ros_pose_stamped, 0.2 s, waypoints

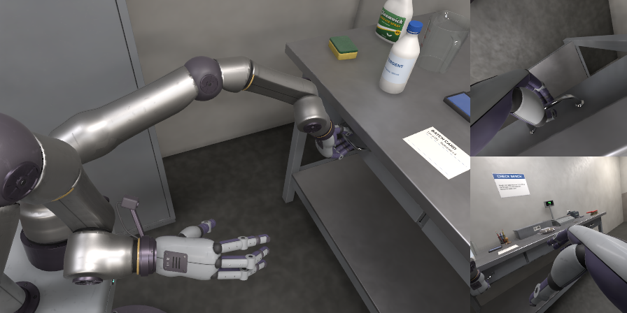R 403 70 215, 66 57 -49, 75 -57 34, 106, tips 16 -12 136, 28 115 137, 6 116 138, -18 116 134. L 754 486 47, 88 40 -26, 25 9 96, 10, tips 17 -39 136, 24 -67 138, 5 -65 138, -13 -64 134. Camera 394 -264 802, 2 67 -74, 100 -3 0
right_pose: {position: {x: 0.4030, y: 0.0696, z: 0.2153}, orientation: {x: -0.734, y: -0.456, z: -0.496, w: 0.080}}
right_gripper: {position: 0.1056}
right_thumb: {thumb_x: 0.0164, thumb_y: -0.0121, thumb_z: 0.1357}
right_index: {index_x: 0.0284, index_y: 0.1147, index_z: 0.1373}
right_middle: {middle_x: 0.0055, middle_y: 0.1158, middle_z: 0.1379}
right_ring: {ring_x: -0.0176, ring_y: 0.1158, ring_z: 0.1339}
left_pose: {position: {x: 0.7539, y: 0.4865, z: 0.0467}, orientation: {x: 0.437, y: 0.664, z: 0.514, w: 0.323}}
left_gripper: {position: 0.0104}
left_thumb: {thumb_x: 0.0167, thumb_y: -0.0391, thumb_z: 0.1365}
left_index: {index_x: 0.0238, index_y: -0.0665, index_z: 0.1378}
left_middle: {middle_x: 0.0055, middle_y: -0.0653, middle_z: 0.1378}
left_ring: {ring_x: -0.0129, ring_y: -0.0638, ring_z: 0.1339}

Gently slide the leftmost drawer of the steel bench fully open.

left_pose: {position: {x: 0.7540, y: 0.4864, z: 0.0468}, orientation: {x: 0.437, y: 0.664, z: 0.514, w: 0.323}}
left_gripper: {position: 0.0106}
left_thumb: {thumb_x: 0.0162, thumb_y: -0.0349, thumb_z: 0.1373}
left_index: {index_x: 0.0238, index_y: -0.0631, index_z: 0.1383}
left_middle: {middle_x: 0.0055, middle_y: -0.0603, middle_z: 0.1378}
left_ring: {ring_x: -0.0129, ring_y: -0.0588, ring_z: 0.1339}
